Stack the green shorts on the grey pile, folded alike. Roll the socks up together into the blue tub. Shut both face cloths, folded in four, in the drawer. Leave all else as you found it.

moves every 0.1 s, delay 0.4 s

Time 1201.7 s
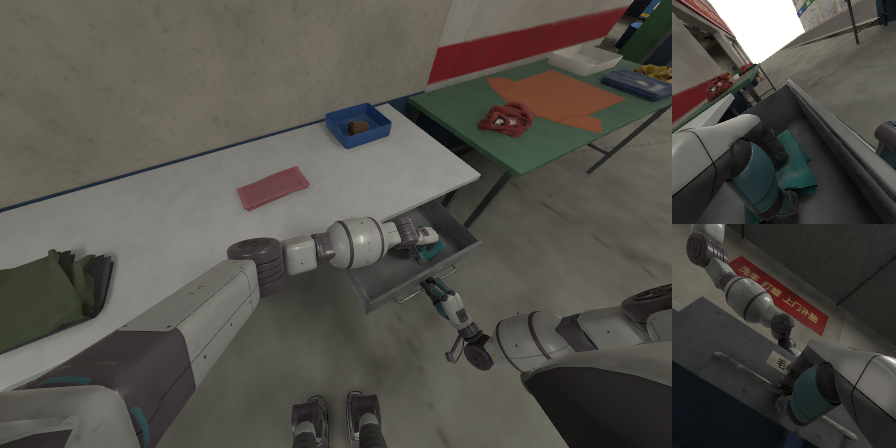C555 R582705321458541581482409536000t522551652i530564654m506562653e646603267 L585705357510599506414512450051t522478653i530406654m506406655e454622303 E494554

L499490499
L498487499500499500500
L497485498
L496482498
L496479498
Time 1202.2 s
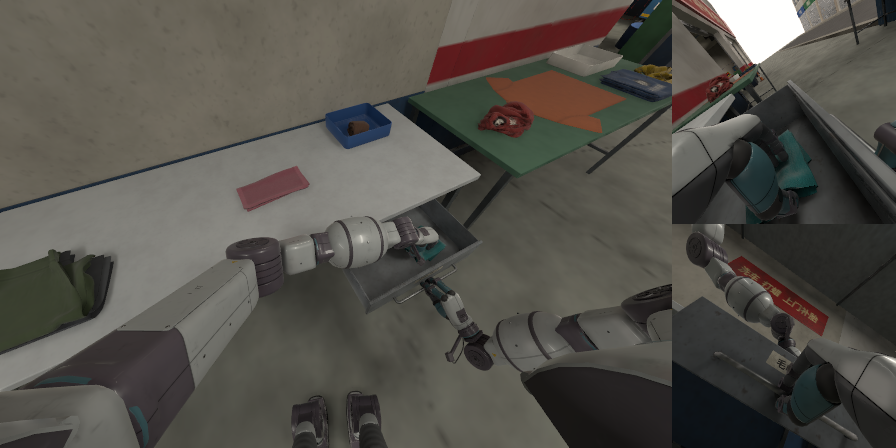C555 R582705321458541581482409536000t522551652i530564654m506562653e646603267 L585704357510599506414512450051t522478653i530406654m506406655e453622303 E494554

L494478498499500502500e490490509
L491478499e490487511
L490479500498500502500
L489481499498500502500
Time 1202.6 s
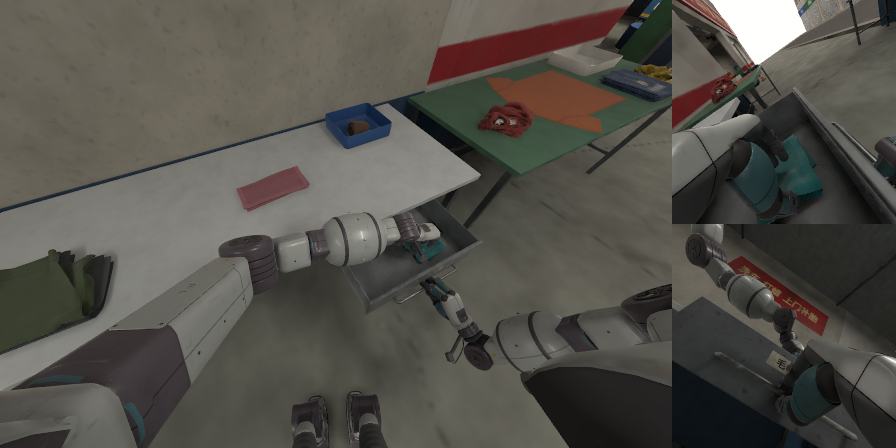C555 R582705321458541581482409536000t522551652i530564654m506562653e646603267 L584698357510599506415512449051t522478653i530406654m506406655e450621304 E494554

L489483499499500503500
L489486500499500502500
L492489500
L493491500499500501500
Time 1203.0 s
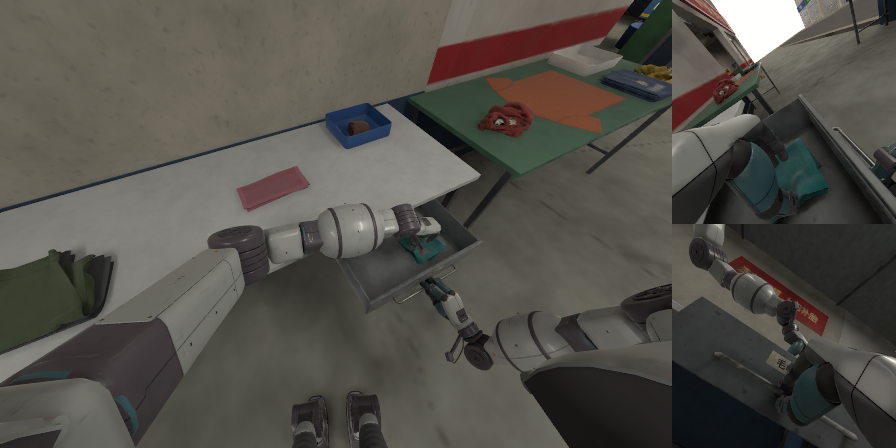C555 R582705321458541581482409536000t522551652i530564654m506562653e646603267 L580688356508600504414509449051t522478653i530406654m506406655e445617307 E494554

L495495500
hold
hold
hold
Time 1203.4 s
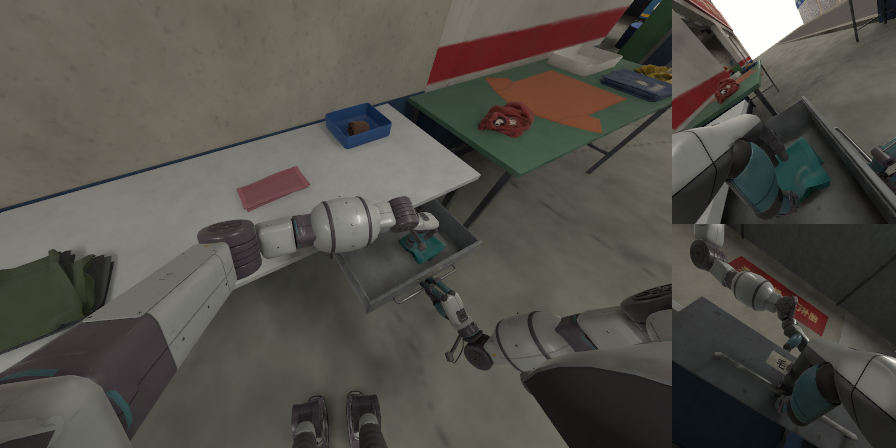C555 R582705321458541581482409536000t522551652i530564654m506562653e646603267 L576682356506600503414507449051t522478653i530406654m506406655e440614309 E494554

L495491498500500501500
L490483496
L486479497
L485480497499500500500
L484479498499500501500e483487506
